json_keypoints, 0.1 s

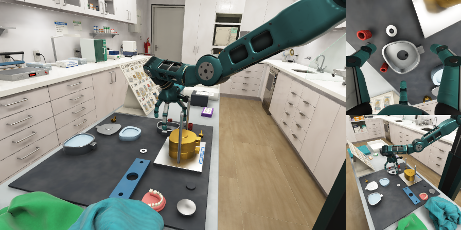R 524 -252 945, 0 0 -100, 80 60 0, 132, tips 0 -74 152, 64 37 152, -65 37 152. Base. Camera 275 485 1287, 27 -88 -38, -95 -32 5
{"arm": {"points": [524.2, -252.3, 1064.7, 463.5, -297.7, 944.7, 584.4, -206.0, 944.8], "thumb": [0.0, -74.2, 152.3], "index": [63.9, 36.9, 152.3], "middle": [-64.6, 37.3, 152.2]}, "base": [0.0, 0.0, 0.000]}

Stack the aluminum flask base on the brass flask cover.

{"arm": {"points": [524.1, -252.4, 1051.3, 463.4, -297.7, 931.3, 584.3, -206.0, 931.4], "index": [64.1, 37.3, 152.2], "middle": [-63.6, 37.3, 152.2]}}
